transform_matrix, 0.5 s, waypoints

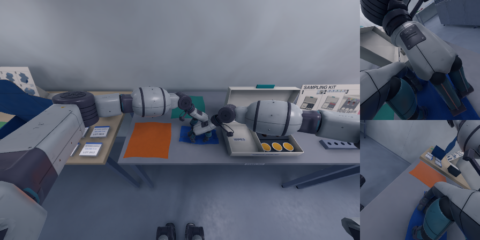R 518 -119 21, -1 0 -100, 4 100 0, 44, tips 21 26 153, 29 89 154, 6 90 154. L 606 -126 20, 0 0 -100, 3 100 0, 44, tips 21 -26 153, 30 -89 154, 6 -90 154. Base. Head 0 50. Camera 132 0 672, 64 0 -77, 0 -100 0
right matrix: -0.999 0.037 -0.005 0.518 0.037 0.999 0.002 -0.119 0.005 0.002 -1.000 0.021; gripper: 0.044; thumb: 0.021 0.026 0.153; index: 0.029 0.089 0.154; middle: 0.006 0.090 0.154
left matrix: -1.000 0.031 0.004 0.606 0.031 1.000 0.002 -0.126 -0.004 0.002 -1.000 0.020; gripper: 0.044; thumb: 0.021 -0.026 0.153; index: 0.030 -0.089 0.154; middle: 0.006 -0.090 0.154
base: 0.000 0.000 0.000
head: 0.000 0.873

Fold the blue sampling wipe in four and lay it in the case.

right matrix: -1.000 0.029 -0.006 0.518 0.029 1.000 -0.002 -0.120 0.006 -0.002 -1.000 0.017; gripper: 0.037; thumb: 0.022 0.029 0.153; index: 0.029 0.087 0.155; middle: 0.006 0.088 0.154
left matrix: -0.999 0.034 0.005 0.607 0.034 0.999 -0.003 -0.126 -0.005 -0.003 -1.000 0.017; index: 0.030 -0.092 0.155; middle: 0.006 -0.089 0.154
head: -0.002 0.873
